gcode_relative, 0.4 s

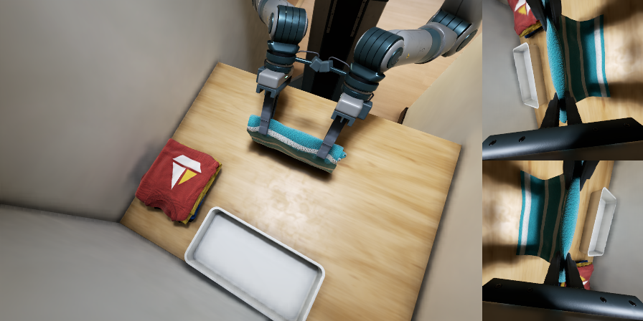R 492 -135 168, 59 -5 -81, 80 -12 59, 12. L 518 32 168, 58 -14 -80, -80 12 -59, 13. Camera 789 -23 812, -27 -21 -94, -31 94 -12

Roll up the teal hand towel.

T1 G91 G1 X34.5 Y-5.3 Z-35.4 A0.7 B4.1 C0.1 S7.0
T2 G91 G1 X34.3 Y-5.7 Z-35.4 A0.7 B4.3 C-0.1 S7.4
